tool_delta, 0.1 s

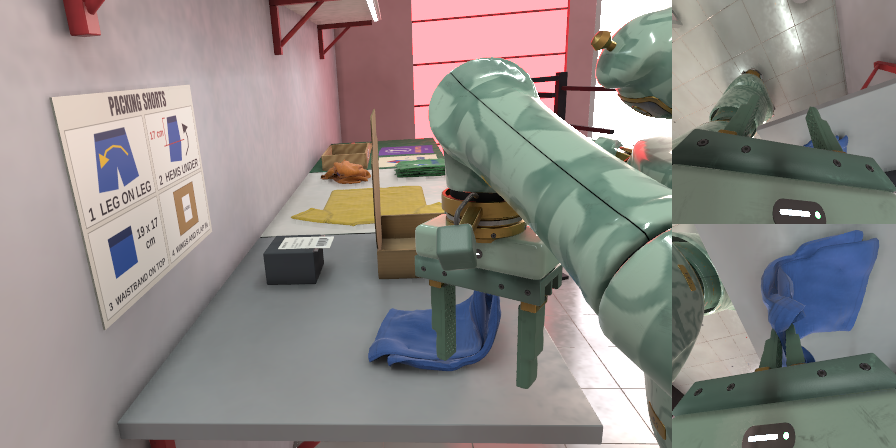R 206 306 736, -1 100 -1, -99 -1 12, 7. L 114 253 397, 0 100 -1, -74 1 67, 66. Base. Camera 435, -2 29 96, 100 7 0

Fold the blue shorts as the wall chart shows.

R498505500500500501498 B500500500
